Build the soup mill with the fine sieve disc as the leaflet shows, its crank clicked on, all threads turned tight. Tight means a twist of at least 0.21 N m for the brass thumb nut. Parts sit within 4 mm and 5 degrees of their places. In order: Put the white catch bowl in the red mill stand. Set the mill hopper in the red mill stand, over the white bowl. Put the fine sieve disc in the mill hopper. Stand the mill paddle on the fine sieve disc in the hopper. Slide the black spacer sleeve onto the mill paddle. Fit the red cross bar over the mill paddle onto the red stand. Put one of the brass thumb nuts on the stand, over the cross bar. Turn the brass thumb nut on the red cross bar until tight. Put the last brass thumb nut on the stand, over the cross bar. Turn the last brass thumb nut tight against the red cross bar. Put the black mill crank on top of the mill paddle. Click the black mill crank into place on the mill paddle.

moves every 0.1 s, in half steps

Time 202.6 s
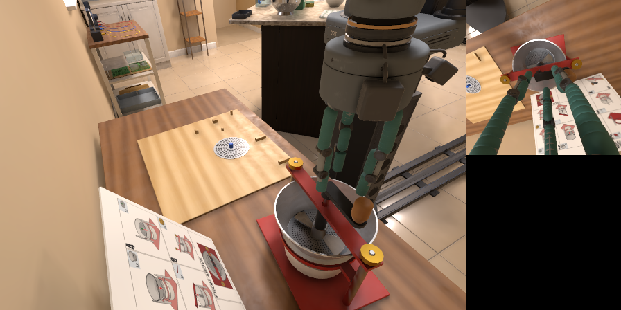C539 R536570324500600500575500434054e561476374

R515420533
R522430548
R520446547
R514462535503500500500
R506480519
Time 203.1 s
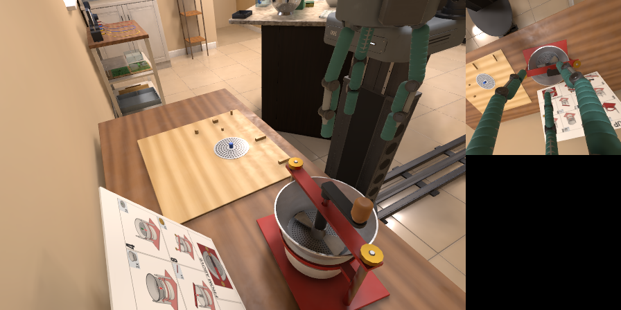C539 R541552334500600499575500434077e566463386

hold
hold
hold
hold
hold
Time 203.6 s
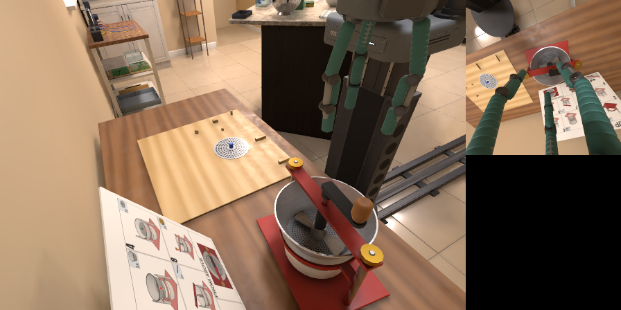C539 R541551335500600500575500434077e566463386

hold
hold
hold
hold
hold
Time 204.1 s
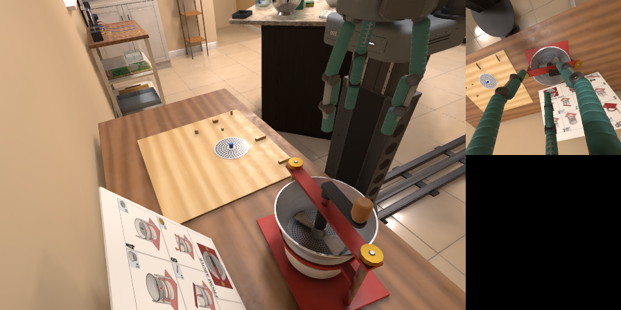C539 R541551335500600500575500434077e566463386

done
